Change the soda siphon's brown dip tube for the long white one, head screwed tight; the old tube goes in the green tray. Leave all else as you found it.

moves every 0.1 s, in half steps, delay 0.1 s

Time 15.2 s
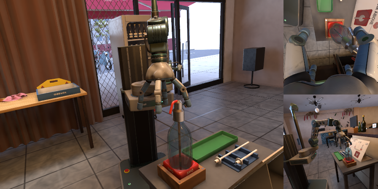C516 R513558414500598481473482405160t500411658i595500655m500589658r411500658e524483495

R435502527507526495500
R435500501507526495500
R447502476505526496500
R467500457503526497500
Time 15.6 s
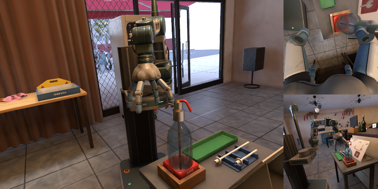C516 R500558418500599485455487412160t500411658i596500654m500589658r411500658e520481497

R496500448503528497500
R522500443503528497500
R550500454503526497500
R570500469501526497500
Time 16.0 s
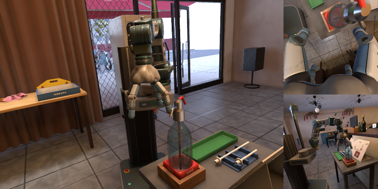C516 R501558408499599488438490422160t500411658i592500656m500589658r411500658e516485487

R579500492501526497500
R578500511501522497500
R564498525503518497500
R548496532506516498500
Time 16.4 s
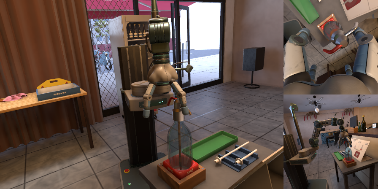C516 R516559407499599490424493435160t500411658i592500656m500589658r411500658e522487485

R533496532506512498500
R522496528506508498500
R513496521506506500500
R508498510506504500500
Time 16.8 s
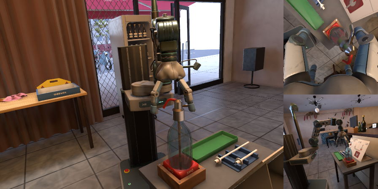C516 R523558413500600493419496441160t500411658i594500655m500589658r411500658e526485489

R518506486506502500500
R523514460506500500500
R514520434506500500500e498546425
R500518426
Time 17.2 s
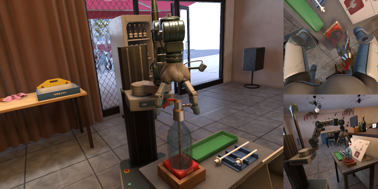C516 R527559409500600498418499443160t500411658i594500655m500589658r411500658e527488484

R496512452502500499500
R497504482
hold
hold
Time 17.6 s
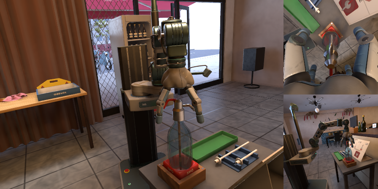C516 R527561400500600500418500443160t500411658i594500655m500589658r411500658e525495472

Rt500505500i496500501m500498500r501500500
Rt500519504i487500505m500486504r514500504
Rt500524505i487500505
Rt500524503i486500504m500486503r514500503
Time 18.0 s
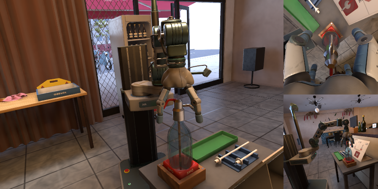C516 R526561400500600500418500443141t500423660i587500658m500582660r418500660e525495472

Rt500524500i486500503m500486502r514500502
Rt500518499i486500503m500486502r514500502
Rt500515497i486500502m500486501r514500501
Rt500511497i486500502m500486501r514500501
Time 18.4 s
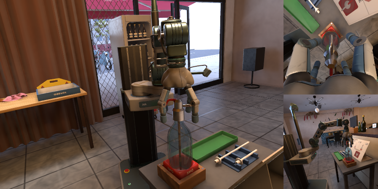C516 R526561400500600500418500443100t500449662i573500661m500568662r432500662e525495472

Rt500508497i486500501m500486500r514500500
Ri486500500m500486499r514500499
Ri486500500m500486499r514500499
Ri486500499m500488498r511500498
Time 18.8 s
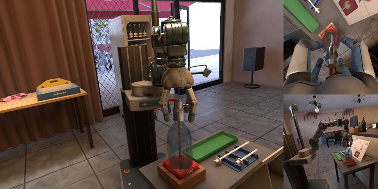C516 R526561400500600500418500443072t500460658i556500663m500551663r449500663e525495472

Rt500506499i473500494m500478495r522500495
R500498500500504500500i475500495m500480496r520500496
R500498500500508500500t500506500i481500496r515500497
R500498500500512500500t500504500i490500498m500494498r509500498
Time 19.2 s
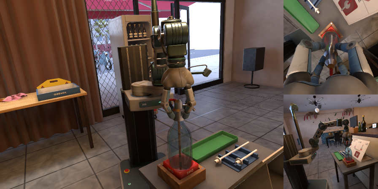C516 R526561400500600500417500445044t500466657i529500659m500529659r471500659e525495472

R500500500500512500500t500504500i496500498m500497498r503500498
Rt500505500
Rt500505500i497500498m500498499
Rt500503499i489500496m500491497r510500497
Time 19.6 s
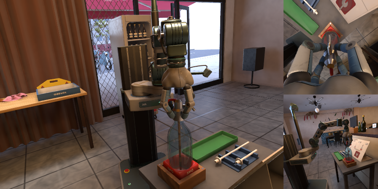C516 R526561400500600500413500450039t500471658i529500659m500528658r471500658e525495472

Rt500510495i476500489m500478490r523500490
Rt500518490i465500481m500467482r533500482
R501500502500496500500t500520490i463500479m500465480r536500480
R501500502500476500500
R501498502500450500500
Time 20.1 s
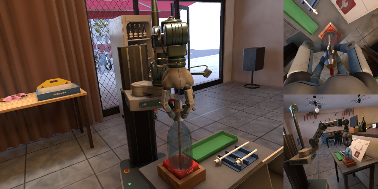C516 R526561400500600500414500449035t500473656i527500658m500526658r473500658e525495472

R500498500502422499500t500518491
R500498500502404499500
R501498502500394500500
R501498502500392500500
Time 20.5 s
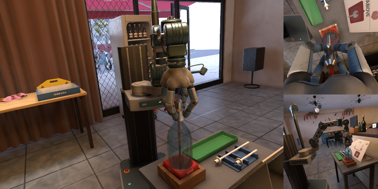C516 R526561400500600500451500413035t500473656i527500658m500526658r473500658e524494472

R501498502502392499500e497500497
R498498501502392499500
R499498503500392500500
R499498503501392502500
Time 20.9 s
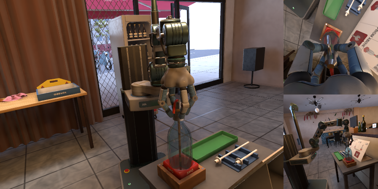C516 R526561400500600500529500404035t500473656i527500658m500526658r473500658e523492472

R499498503501394502500
R500498500501394502500
R498498501501392502500
R498498501500394500500
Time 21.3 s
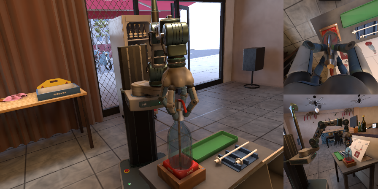C516 R527561400500600499583499445035t500473656i527500658m500526658r473500658e522491472

R498498501500408500500
R500496500500428500500i464501480r535501480e499502498
R500494500500458500500i464501480r535501480
R500492500i464501480r535501480
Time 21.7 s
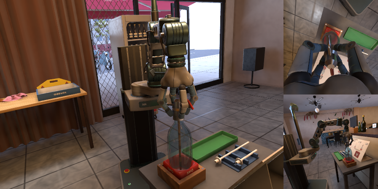C516 R526561400500600500598500519035t500473656i527500658m500526658r473500658e520490472

R498494501i464501480r535501480
Ri464501480r535501480
R501498502i464502480r535502480
Ri464502480r535502480
R500496500i464502480r535502480
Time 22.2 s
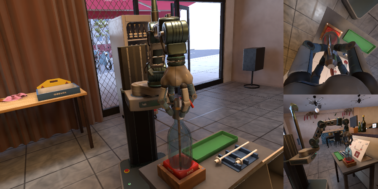C516 R526560400500600500597500526035t500473656i527500658m500526658r473500658e520490472

R500482500i464502480r535502480
R498464501i464502480r535502480
R491446504500502500500i464502480r535502480
R480442510500508500500i464502480r535502480
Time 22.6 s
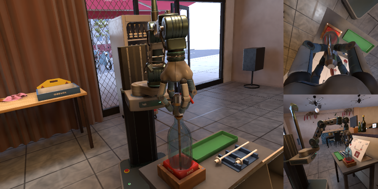C516 R526555400500600500597500525035t500473656i527500658m500526658r473500658e520490472

R453462523500520500500i464502480r535502480
R429488538500532500500i464502480m500466480r535502480
R415500546502538499500i464502480r535502480
R412502545502538499500i464502480r535502480
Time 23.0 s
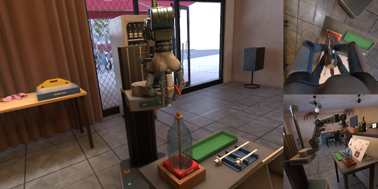C516 R517549405500600499599500512035t500473656i527500658m500526658r473500658e516486478

R420508541501538502500i464502480r535502480
R429512538501538502500i464502480r535502480
R443520530501538502500i464502480r535502480
R457530522501538502500i464503480r535503480
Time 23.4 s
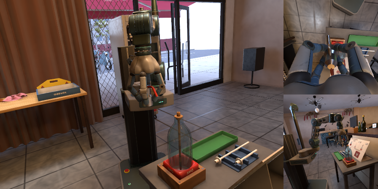C516 R498551415500600499598500480035t500473656i527500658m500526658r473500658e511482485

R475542512500538500500i464503480r535503480
R490548506500538500500t500517492i464503480r535503480
R497554503502538499500i464503480r535503480
R500556500501538502500i464503480r535503480
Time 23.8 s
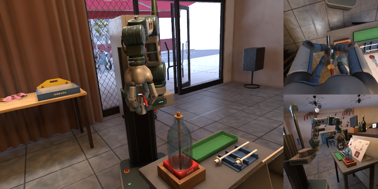C516 R494560417500600500588500453035t500473656i527500658m500526658r473500658e510481486

R502558499501538502500i464503480r535503480
R502558499500538500500i464503480r535503480
R503558501500538500500i464503480r535503480e507516486
R500556500498538501500i464503480r535503480
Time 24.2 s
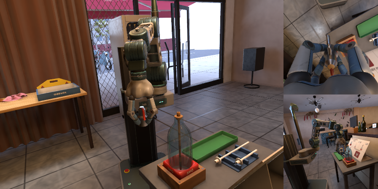C516 R494572417500600500574500432035t500473656i527500658m500526658r473500658e510484483

R504556500498538501500i464503480r535503480
R502558499500538500500i464503479m500465479r535503480
R500558500500538500500i464503479r535503480
R502556499500538500500i464503479r535503480
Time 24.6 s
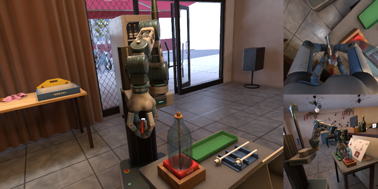C516 R494585417500600500551500414035t500473656i527500658m500526658r473500658e511487479

R503558501500538500500i464503480r535503480
R502562499498538501500i464503480r535503480
R504578498498532501500i464503480r535503480
R506592498500524500500i464503479r535503480
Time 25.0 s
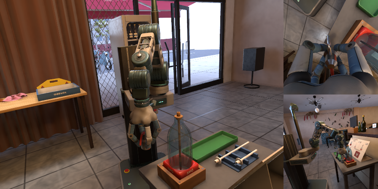C516 R495600416500600500522500402035t500473656i527500658m500526658r473500658e510492474

R506592498500514500500i464503479r535503480
R503580497i464503479r535503480
R504560498i464503480r535503480
R504544498i464504480r535504480
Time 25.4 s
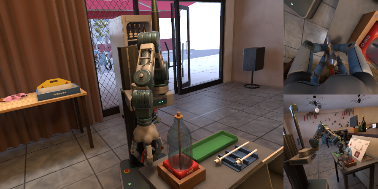C516 R496619416500600501513501401035t500473656i527500658m500526658r473500658e508501465

R502530499i464504480r535504480
R502518499i464504480r535504480
R500508500i464504480r535504480
Ri464504480r535504480
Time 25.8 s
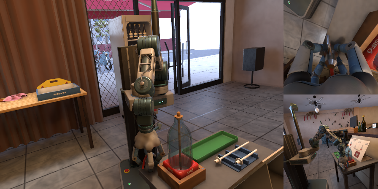C516 R496624416500600500513500401035t500473656i527500658m500526658r473500658e508505462

Ri464504480r535504480
Ri464504480r535504480
Rt500513495i472503486m500472485r527503486
R500500500t500504498i490501496m500490496r510501496
R500498500t500499500i501500500m500501500r499500500
R500494500t500497500i503500500m500503500r497500500
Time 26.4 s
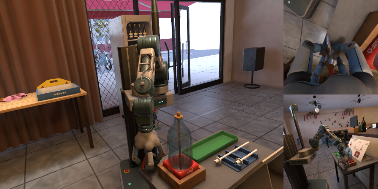C516 R496624416500600500513500401036t500472656i527500658m500526658r473500658e508505462

R500486500t500496500i505500500m500505500r495500500
R498462501t500493500i508500499m500507499r493500499
R496436502t500496501i505500499r495500499e509466533
R494414502t500499501m500503500e511458543
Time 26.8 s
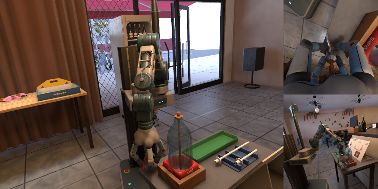C516 R496621416500600500513500401046t500467656i533500658m500532658r468500658e508503464

R497404503498498501500
R502414504490490502500
R505430507484482504500
R510450509479478506500
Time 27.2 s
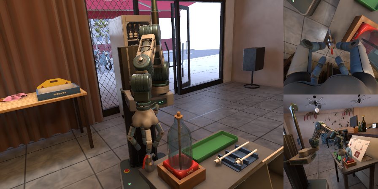C516 R496600416499600494518495402050t500466657i535500658m500535658r465500657e511493474

R511468506477476507500
R512476508475474508500
R511476506475474508500
R514474507475474508500
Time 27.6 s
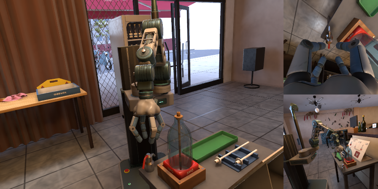C516 R498593418496597476536479409050t500466657i535500658m500535658r465500657e515486487

R516476507475474508500
R516476507474476511500
R516476507474476511500
R518476506475476512500
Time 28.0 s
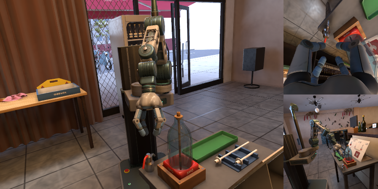C516 R501587418496590457554466423050t500466657i535500658m500535658r465500657e519481497

R519476503476478514500
R523476504476478516500
R523476504475480517500
R523476504475480517500
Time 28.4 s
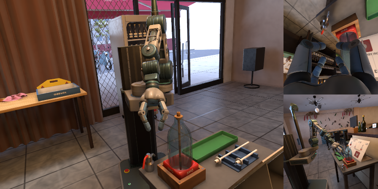C516 R505582419495582443568461438050t500466657i535500658m500535658r465500657e522479506

R522478502475480519500
R522478502475480519500e516504528
R524478501475482519500e515506526
R524476501474482521500e510504520
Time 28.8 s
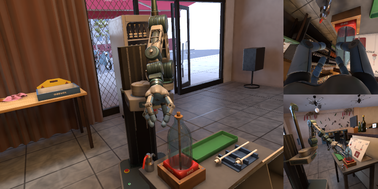C516 R511576419495567426583462460050t500466657i535500658m500535658r465500657e525478512

R524478495475484523500
R526478494475486523500i499500500
R529478497475486523500
R527478493475488523500
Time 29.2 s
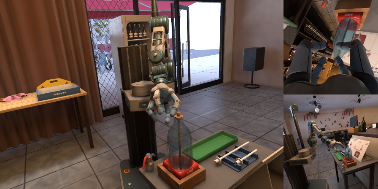C516 R515572418494553416592469474050t500466657i535500658m500535658r465500657e527479515

R526478489475488523500
R528478489476488525500
R526478489476490525500
R525480492477492522500
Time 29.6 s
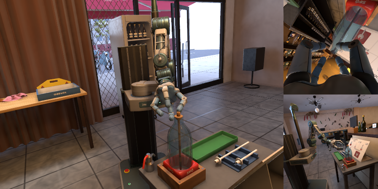C516 R522566416495534406598485489050t500466657i534500658m500535658r465500657e529481513

R521482494478492520500
R519486492483492516500
R512490493486496514500
R507492497492498507500
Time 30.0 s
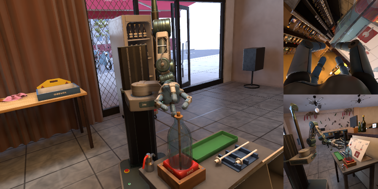C516 R526562414496520402600498496050t500466657i534500658m500535658r465500657e529484509

Re508520531
Re505518534
Re507518532
Re507518532
Re507518532
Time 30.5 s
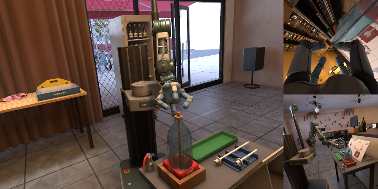C516 R527561414496517402600500496050t500466657i534500658m500535658r465500657e529485508

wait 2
Rt500508500i493500500m500493500r505500501
Rr512500496
Ri493500500m500493500r513500496
Rr512500495
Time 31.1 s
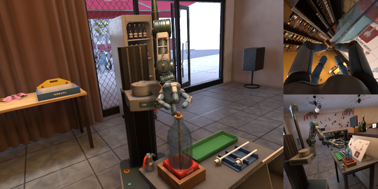C516 R527561414496517402600500496038t500473657i529500658m500529658r472500656e529485508

Rr512500495
Rr512500494
Rr511500494
Rr511500493
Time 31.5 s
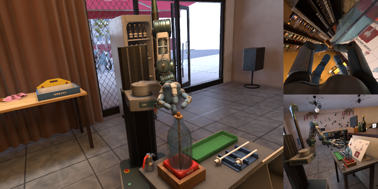C516 R527561414496517402600500496034t500474657i526500658m500527658r486500650e529485508

Rr511500493
Rr510500493
Rr510500492
Rr510500492
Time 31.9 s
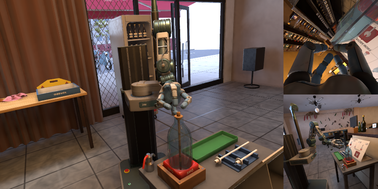C516 R527561414496517402600500496034t500474657i526500658m500527658r498500643e529485508

Ri495500500r509500491
Ri488500495r509500491
Ri488500495r508500491
Ri488500494r508500490
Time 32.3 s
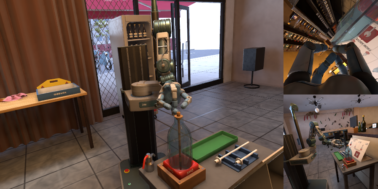C516 R527561414496517402600500496034t500474657i519500655m500527658r510500631e529485508

Ri488500494r507500490
Ri489500494r507500490
Ri489500493r506500490
Ri489500493r506500490
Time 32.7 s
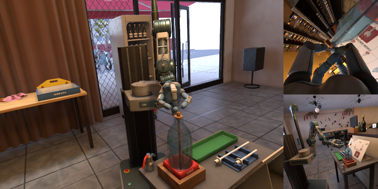C516 R527561414496517402600500496034t500474657i513500653m500527658r515500623e529485508

Ri489500493r506500490
Ri489500493r505500490
Ri489500493r505500490
Ri489500493r503500491
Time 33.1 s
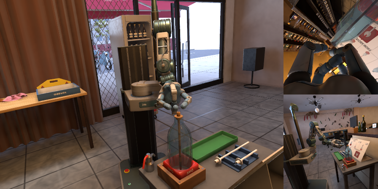C516 R527561414496517402600500496034t500474657i506500648m500527658r522500609e529485508

Ri490500492r501500493
R500502496i490500493r500500495
R500504478i491500493r500500496
R500504459i492500494e503514481
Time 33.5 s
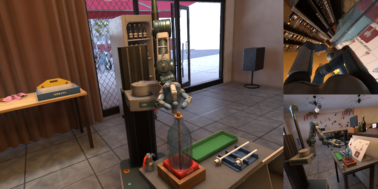C516 R527561413496517402600500496034t500474657i494500640m500527658r524500600e529485508

R500506452i493500495r500500499e504516479
R499504460500500500500i495500496
R498502468
R499502477
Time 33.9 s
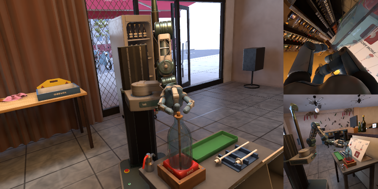C516 R527562404497517402600500497034t500474657i489500636m500527658r523500598e530487503

hold
hold
hold
R500500500t500508502m500495501
hold
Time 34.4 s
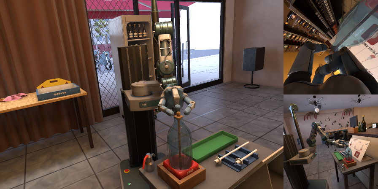C516 R527562402497517402600500497034t500474657i488500635m500526658r523500598e530488501

Rt500510500m500495501
Rt500507498m500494500
Rm500493499
Rm500493499
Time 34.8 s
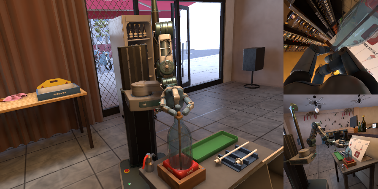C516 R527562402497517402600500497016t500485658i488500635m500520659r523500598e530488501

Rt500502499m500495499
Rt500502499
Rt500503499m500497499
Rm500495498
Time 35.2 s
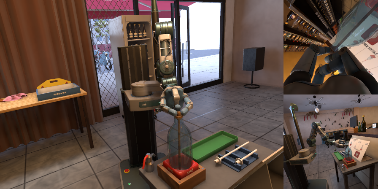C516 R527562402497517402600500497011t500486657i488500635m500515658r523500598e530488501

Rm500494497
Rm500493497
R500496500t500503499m500493496
R500480500m500492496
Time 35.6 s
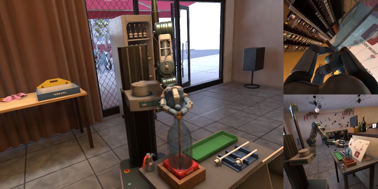C516 R527562402497517402600500497009t500486658i488500635m500514658r523500598e530488501

R500460500
R498440501
R498426501
R497412499
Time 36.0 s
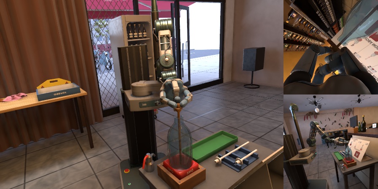C516 R527555402497517402600500497009t500485658i488500635m500513657r523500598e531484507

R499402498
R500398500
R500398500
R500396500
